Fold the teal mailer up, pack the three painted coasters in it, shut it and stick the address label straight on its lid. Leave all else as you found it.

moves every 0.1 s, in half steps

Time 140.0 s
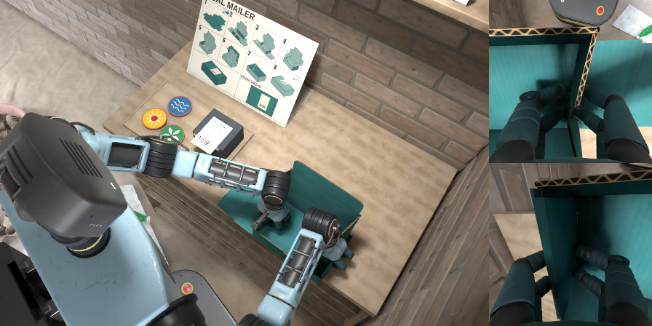C562 R557792330532594488426532559005t518488627i519509626m481508626r481488628e502737271 L515796360500600501424500565000t518509628i519496628m481494628r481507628e441727375

Ri500485494m500481491r500528484
Rt500513494i500484492m500480490r500530482
Rt500512495i500486493m500482491r500527485
Rt500507497i500492497m500488495r500521489
R498502502508498500500t500504499i500497499m500492497r500517492
R500500504522496495500t500503499i500499500m500494498r500515493
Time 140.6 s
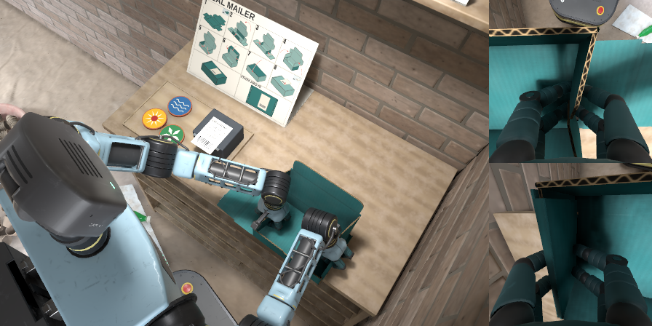C562 R557792330532594490426531560006t518488628i519510627m481508628r481487629e502737270 L515796360500600501424500565000t518509628i519496628m481494628r481507628e441727375

R502498504536494491500t500501500i500501501m500496499r500513494
R504494506544494487500i500502501m500497499r500512495e464520435
R504490506548492484500t500499500i500503501m500497499r500511495
R504490506548492484500m500498499r500509496
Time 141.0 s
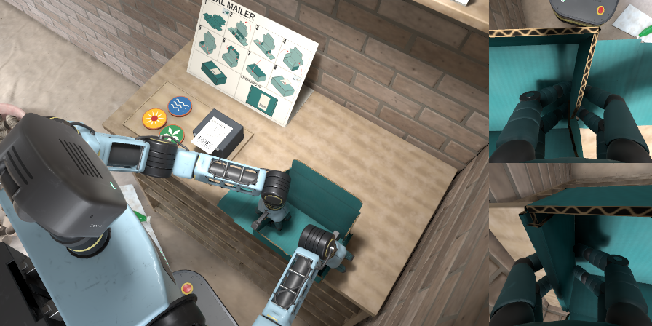C562 R558791331538591513426522563009t518487629i519512629m481510629r481488629e497740261 L515796360501600501424500565000t518509628i519496628m481495628r481507628e441727375

R504488506548492484500
R506490506548492484500i500498499r500505498
R506490506548492484500i500498499r500505499
R506490506550492484500
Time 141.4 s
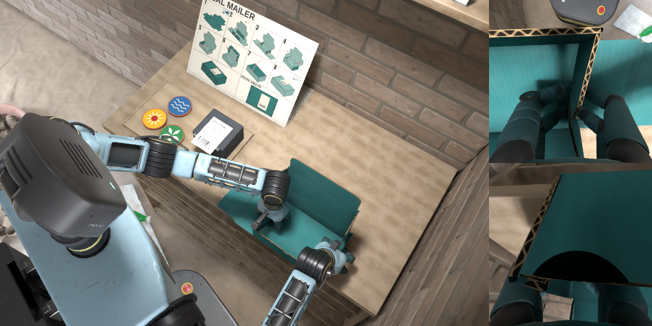C562 R559790332545581539424511564009t518486629i519512628m481510629r481487629e492741250 L515796360501600500424500565000t518509628i519496628m481495628r481507628e441727375

R506492504548492484500r500505499
R506492504548492484500t500499501i500502501m500499500r500503499
R504494502542494487500t500498501i500504501m500501500r500502499
Rt500499501i500502501m500499500r500503499
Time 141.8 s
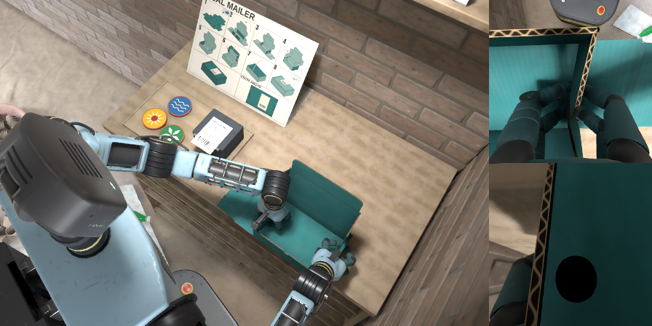C562 R560788333549564559422501563012t518485629i519513629m481511629r481487630e489740241 L515796360501600501424500565000t518509628i519496628m481494628r481507628e441727375

Rm500498499
Rm500499500r500503499
Rm500498499r500504498
Rm500499500r500503499
Rt500498501i500503501m500502501r500500499
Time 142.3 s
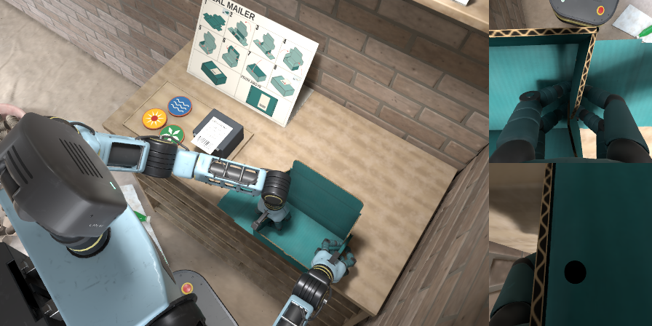C562 R560788333549562561422500563013t518485630i519514629m481511629r481487630e488739240 L515796360501600501424500565000t518509628i519496628m481494628r481507628e441727375

R502502502
Rt500501500i500500501m500499500r500503499
R502504502500498500500i500498500m500498500r500505500
R502504502i500498500m500498500r500504500
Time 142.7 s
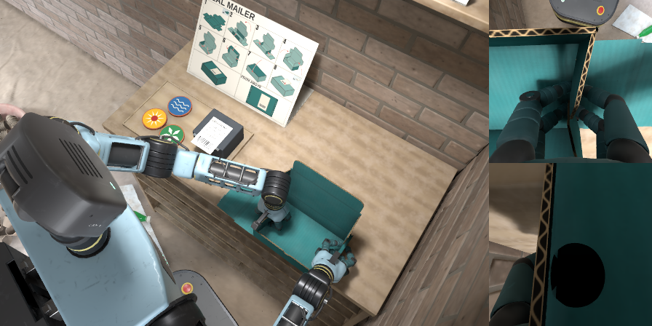C562 R560788333549562561422500563013t518485630i519514630m481511630r481487630e489739240 L515796360501600501424500565000t518509628i519496628m481494628r481507628e441727375

R502506502t500503499i500497499m500497499r500505499
R502508504t500503499i500496498m500496498r500506498
R502514504t500503499i500495498m500495498r500507497
R500522502m500495498
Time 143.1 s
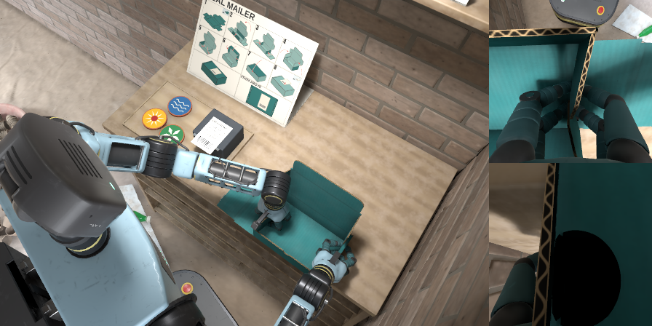C562 R561789333549561562422500562008t518487629i519511628m481510629r481488630e489739240 L515796360501600501424500565000t518509628i519496628m481494628r481507628e441727375

R500530502
R500536502i500499500
R500536500
hold
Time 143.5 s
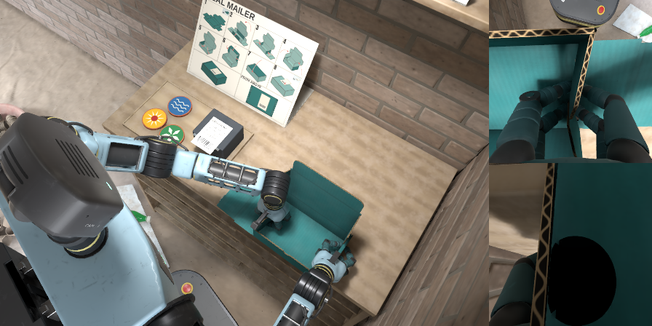C562 R561790333548564560422501562007t518487629i519510628m481510629r481488629e490739241 L515796360501600501424500565000t518509628i519496628m481494628r481507628e442727375

hold
hold
hold
R502526502510498494500
hold
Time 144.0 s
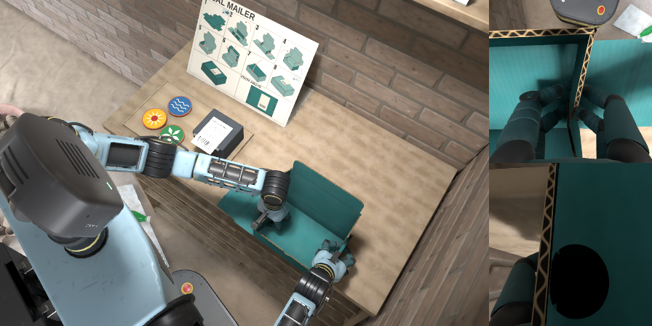C562 R560791333547565559422501562007t518487629i519510628m481510629r481488629e491739241 L515796360501600500424501565000t518509628i519496628m481494628r481507628e442727375

hold
hold
R502528502t500504498i500495498m500492497r500510496
Rt500512495i500484492m500481490r500521490
R502530502t500520489i500473483m500470480r500532480
Ri500474483m500470480r500533479
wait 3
Rt500517491i500476485m500472482r500530481
Rt500516492i500478487m500474484r500528483
Rt500511495i500484491m500481489r500521489
Rt500504498i500494497m500493497r500508497
Rt500499500i500501500m500501500r500499500
Rt500498500i500502500m500502500r500498500
Ri500502500m500502500
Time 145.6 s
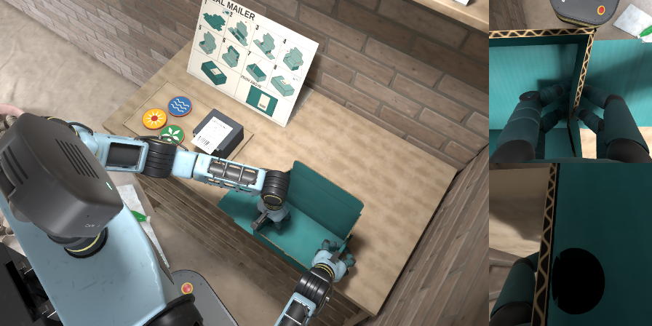C562 R560791333547566559421501562008t518486629i519510628m481510629r481486630e491739241 L515796360501600500424501565000t518509628i519496628m481494628r481507628e442727375

hold
R504526504t500497500i500503500m500503500r500498500
R504516504r500497500
R504504502512500492500t500494501i500506501m500507501r500494500
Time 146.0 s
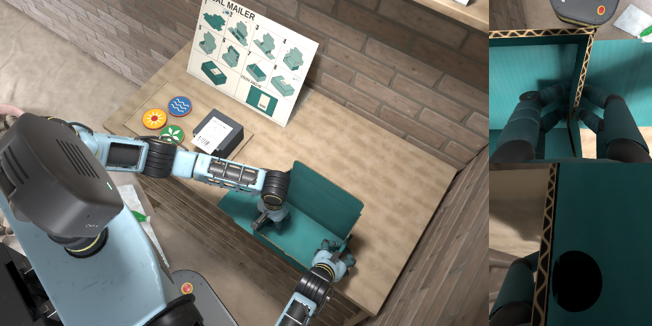C562 R560791333546566559421501562013t518483629i519513628m481513629r481484630e492739241 L515796360501600500424500565000t518509628i519496628m481494628r481507628e442727375

R504494500504500498500i500508502m500508501r500494501
R502482494494502504500t500493501i500511502m500511501r500492501e500498498
R502472490482502515500t500494501i500509502m500509501e512496504
R500466486475500521500t501493501i500509501m500509501r500493500
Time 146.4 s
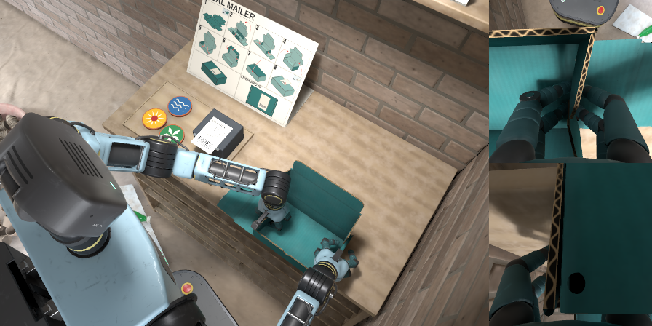C562 R560788332543572554422500562031t518476630i519523630m481523630r481477631e492739241 L515796360501600501424500565000t518509628i519496628m481494628r481507628e441727375

R498464486467500525500i500506501r500495500
R497464484465500527500t500495501i500506501m500506501r500494501
R497464484463500529500r500496500
R497464484463500529500t500495500i500506500m500505500r500495500
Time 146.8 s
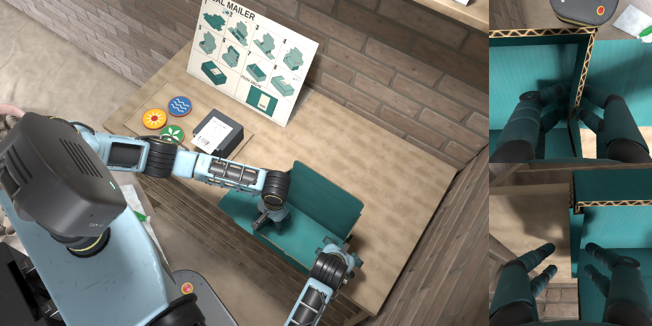C562 R560782329531587539422500562042t518471631i519529631m481529631r481471631e499737244 L515796360501600501424500565000t518509628i519496628m481494628r481507628e441727375

R499466484461500529500r500496500
R501468482461500529500t500495500i500505500m500505500r500495500
R505472482461500531500i500504500m500504500r500496500
R511478480461500531500t500495500i500505500m500506500r500494500
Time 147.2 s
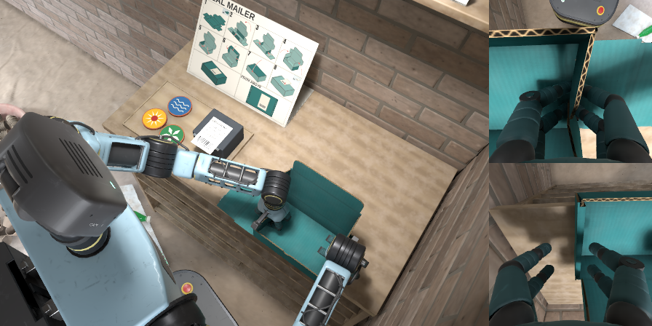C562 R559778326515597519422500562052t518466631i519534631m481534631r481466631e508735251 L515796360501600501424500565000t518509628i519496628m481494628r481507628e441727375

R519482481461500529500t500496500
R521486481463500527500i500503500
R518490485475500519500
hold
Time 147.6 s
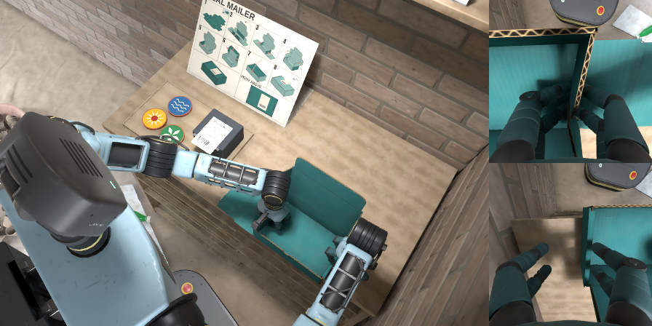C562 R562775322502600502421500562059t519462631i519537631m481538631r481462631e516730260 L515796360501600501424500565000t518509628i519496628m481494628r481507628e441727375

R502498498494500504500
hold
hold
hold
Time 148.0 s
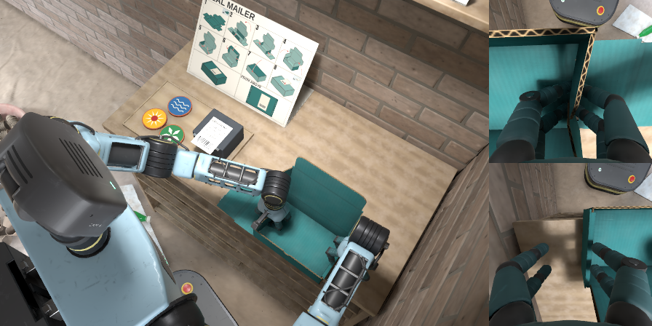C562 R562775322501600500421500562059t519462631i519537631m481538631r481462631e517729261 L515796360501600501424500565000t518509628i519496628m481494628r481507628e441727375

R474504515512500492500t500503500i500496500m500496500r500504500
R453506528523500481500t500507499i500490499m500490499r500510499
R443518536529500475500t500513498i500481497m500481497r500519497e439538456
R451530536529500473500t500514498i500479496m500479496r500521496
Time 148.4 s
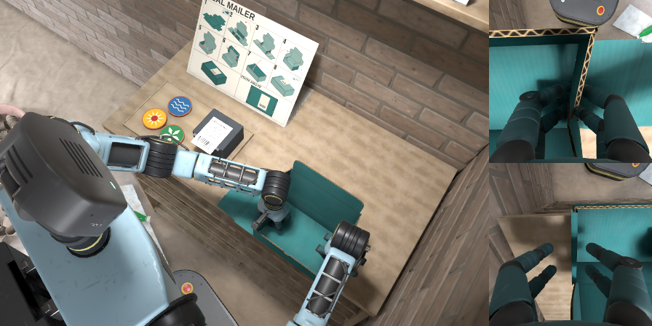C562 R556777326511599512421501562038t519471630i519526630m481526630r481474630e512733256 L515796360501600501424500565000t518509628i519496628m481494628r481507628e441727375

R471548531523498473500t500497501i500505501m500505501r500495501
R489560526517498475500m500511502r500489502
R501566522513498476500i500514502
R503568518511498478500
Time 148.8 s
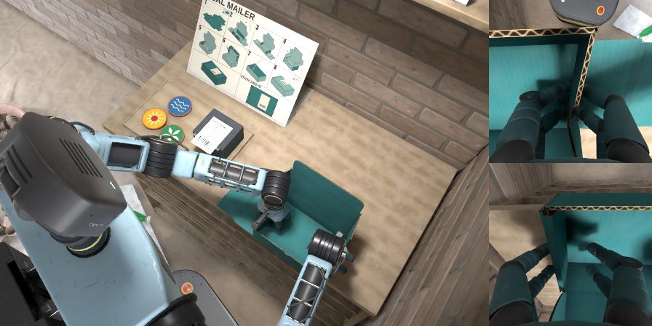C562 R554786331525594521422507562050t519466631i519532631m481532631r481468631e505736253 L515796360501600501424500565000t518509628i519496628m481494628r481507628e441727375

R502556512509498484500r500497500
R500542508
R500530504502500496500
R500524502
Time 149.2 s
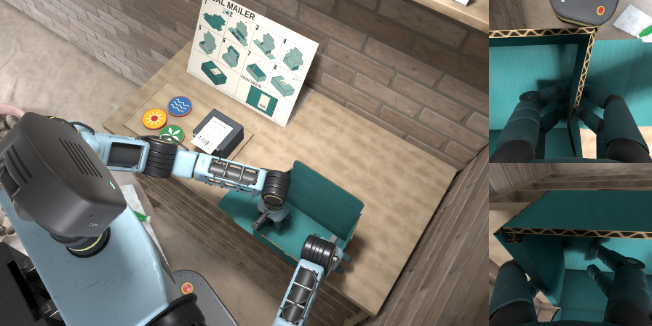C562 R554792333530592525422509561051t519466631i519533630m481533631r481466631e502737252 L515796360501600501424500565000t518509628i519496628m481494628r481507628e441727375

R500518500
hold
Ri500503502
R502516498
hold
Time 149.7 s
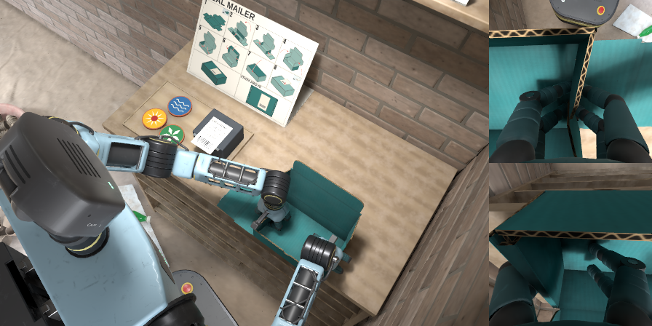C562 R554793333529592525422508562049t519466631i519531630m481533631r481466631e502737252 L515796360501600500424500565000t518509628i519496628m481494628r481507628e441727375

Ri500504503
R502508498i500505503
R502492498i500506503
R504486498
Ri500506502
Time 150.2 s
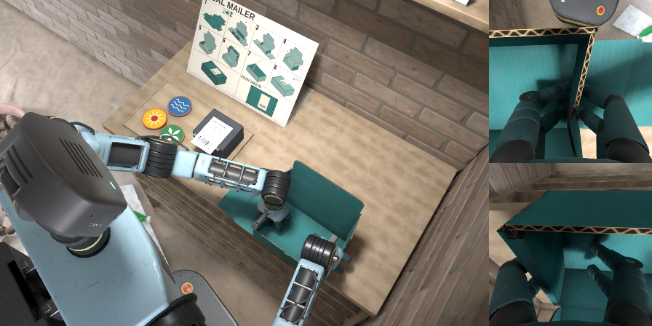C562 R554791333529592525422509562054t519466631i519536632m481533631r481466631e502737252 L515796360501600501424500565000t518509628i519496628m481494628r481507628e441727375

R502492500i500501500
Ri500498499
Ri500497498
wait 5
R500500498
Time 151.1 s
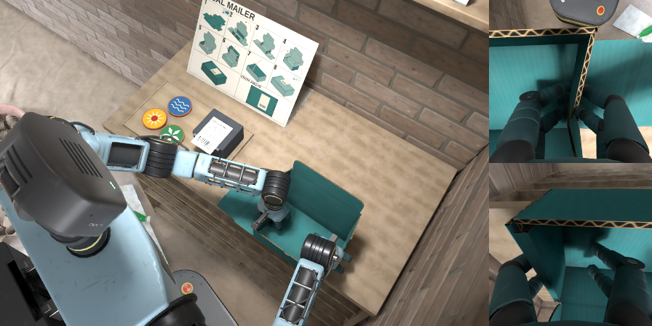C562 R554791333530592524422509562052t519466631i519534631m481533631r481466631e502737252 L515796360501600501424500565000t518509628i519496628m481494628r481507628e441727375

hold
hold
hold
L496514498
L494508494
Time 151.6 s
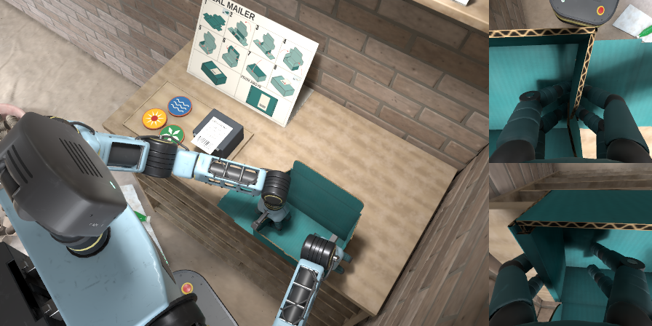C562 R554791332530592524422509562052t519466631i519534631m481533631r481466631e502737251 L515796360501600501424500565000t518509628i519496628m481494628r481507628e441727375

L488506488
R500500500 L483508483
L483514481
L486518484
